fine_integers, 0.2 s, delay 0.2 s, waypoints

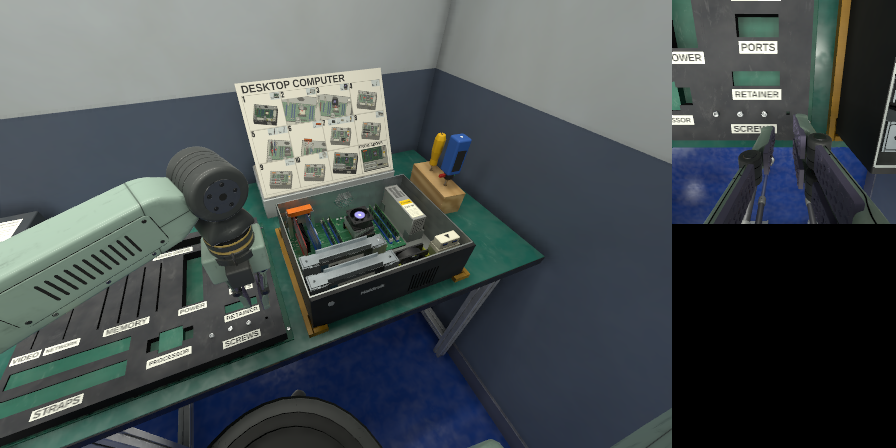R 522 17 88, 0 0 -100, 0 -100 0, 18. Base. Camera 233 -29 513, 67 -26 -69, -36 -93 0
52196,1656,8782,31382,52,-18,1812,0,0,0

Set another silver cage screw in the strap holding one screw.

51655,4534,3747,31388,38,-28,1811,-31,38,2
